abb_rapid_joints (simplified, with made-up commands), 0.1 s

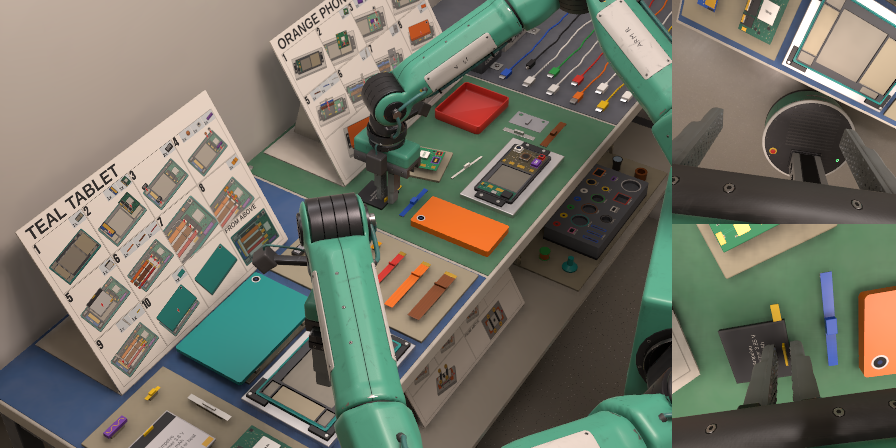R joints -58 141 40 95 -65 61 -37, 625 -301 17, 1 0 -100, -97 25 -1, 13. L joints 111 51 -86 109 -70 104 -119, 512 246 226, 0 0 -100, 0 -100 0, 110. Torso joints 501. Base. Camera 137 1173 1318, 28 -70 -66, -94 -34 -4
T_ROB_R: MoveAbsJ [-58.1,141.1,39.7,94.6,-65.2,61.4,-36.9], v10, fine, tool0;
T_ROB_R: g_MoveTo 12.8;
T_ROB_L: MoveAbsJ [111.5,51.1,-86.3,109.2,-70.3,104.4,-119.0], v10, fine, tool0;
T_ROB_L: g_MoveTo 110.0;
Set_torso [501.2];
Set_base [0.0,0.0,0.0];

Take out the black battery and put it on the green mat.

T_ROB_R: MoveAbsJ [-58.1,141.0,40.0,94.7,-65.5,61.7,-36.6], v20, fine, tool0;
T_ROB_L: MoveAbsJ [111.5,51.2,-86.3,109.2,-70.3,104.4,-119.0], v10, fine, tool0;
Set_base [0.0,0.2,0.0];
